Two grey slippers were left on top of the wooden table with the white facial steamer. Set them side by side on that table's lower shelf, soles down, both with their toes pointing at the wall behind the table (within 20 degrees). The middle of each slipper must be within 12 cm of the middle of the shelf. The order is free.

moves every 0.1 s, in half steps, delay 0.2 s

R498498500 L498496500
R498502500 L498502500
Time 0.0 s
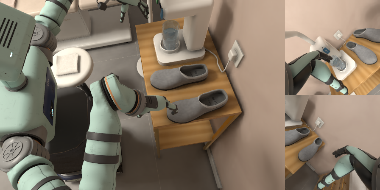C563 R496636305500600500599500514081t513490603i518589604m503590605e456613231 L479636404500600500401500486081t513510603i518411604m503410605e413621456

R500516500e504512500 L500516498e504512500
R502532500500500502500e506526500 L502532498500500502500e506524502
R504544498e512542501 L504546500e510540504
R504552498e514548499 L504552502e510550506
R500554500500500500500e514548497 L500552500500500500500e510548506
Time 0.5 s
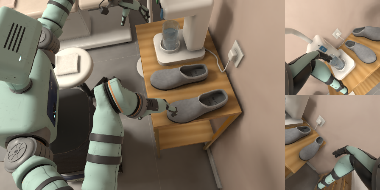C563 R497642305499600500599501514081t513490603i518589604m503590605e457616231 L479642404499600500401499486081t513510603i518411604m503410605e414623456

R496540500e512542499 L496540498e510542504
R496536500e514544501 L494536498e514546503
R496540498e518550501 L496540500e516552505
R500532498e516544501 L500534500e516546503
R498530500e514540503 L500530500e516542503
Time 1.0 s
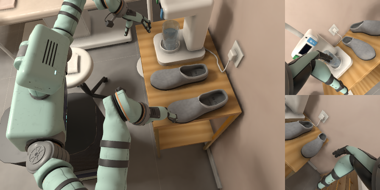C563 R498656305499600500599501514081t513490603i518589604m503590605e460628230 L480656404499600500401499486081t513510603i518411604m503410605e415636458

R496532500e516542503 L496532498e516546503
R496530500e516542503 L496530498e518546503
R496526500e514542503 L496526500e518544503
R494524498e514542503 L494524500e518546501
R492518498500500498500e514542503 L492518498500500498500e524548501
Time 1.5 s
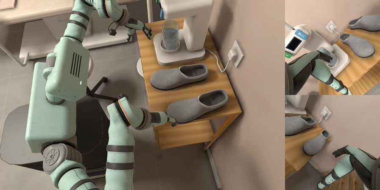C563 R498666305499600500599501514081t513490603i518589604m503590605e464640230 L480666404499600500401499486081t513510603i518411604m503410605e419648459

R492504498e508524502 L492504498e516530499
R492494500e502504502 L492494498
L492492498
hold
R500502500
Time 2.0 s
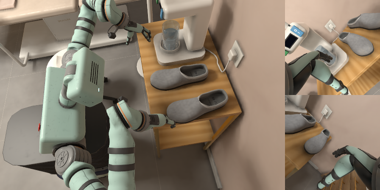C563 R497668305500600500599500514081t513490603i518589604m503590605e465647230 L479668404500600500401500486081t513510603i518411604m503410605e421657459

hold
L508502494502506500500t500495501i500505501m500506500
L515502487506514500500t500489501i500511501m500511500
L525506477510522500500i500512501m500512500
L535510468512530503500t500488500i500512500m500512500
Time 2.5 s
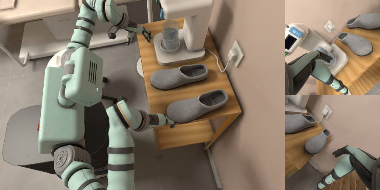C563 R496669305500600500599500514081t513490603i518589604m503590605e465646230 L480669403500600501401500489081t513508604i518414605m503413605e422656459

L544512460514538503500t500488500i500511500m500512500
L550512452516544501500t500488500i500511500m500512500
L552512446516546501500t500494500i500502500m500502500
L553512444516546503500t501481498i500511499m500506499
L553512442518548501500t500497500i500503500m500504500
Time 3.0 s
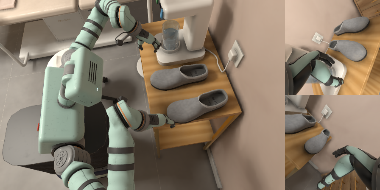C563 R497669305500600500599500514081t513490603i518589604m503590605e465646230 L492672394500599515403496523045t513490605i518432606m504432605e437659454

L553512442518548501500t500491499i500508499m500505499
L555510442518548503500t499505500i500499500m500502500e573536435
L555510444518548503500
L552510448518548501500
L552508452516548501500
